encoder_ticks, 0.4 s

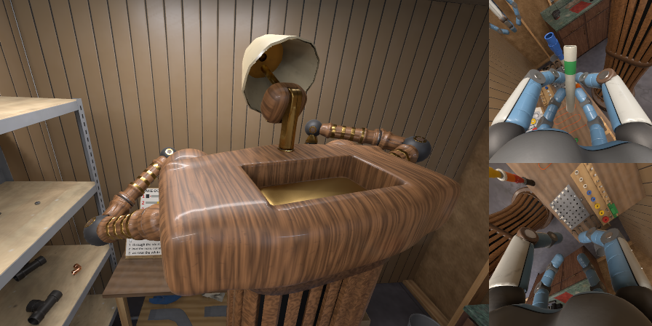R joints 87 101 -76 136 108 -92 150, 441 -386 590, 0 0 -100, -17 -99 0, 49, tips 0 -34 179, 35 0 179, 0 34 179, -35 0 179. L joints 54 61 -72 113 126 -91 55, 483 73 577, -50 -72 -48, -86 35 37, 31, tips 0 25 179, 25 -1 179, 0 -26 179, -25 0 179. Torso joints 624. Base. Camera -453 298 1127, 86 -33 -39, -33 -94 5
3041,3202,1186,3591,3277,1006,3749,49,0,-34,179,35,0,179,0,34,179,-35,0,179,2660,2740,1233,3339,3478,1012,2671,31,0,25,179,25,-1,179,0,-26,179,-25,0,179,624,0,0,2048

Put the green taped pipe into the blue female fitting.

3041,3202,1186,3591,3277,1006,3749,49,0,-34,178,35,0,179,0,35,179,-35,0,178,2653,2719,1291,3388,3559,1143,2850,15,0,18,176,15,4,174,-3,-17,175,-18,-3,176,624,0,0,2048
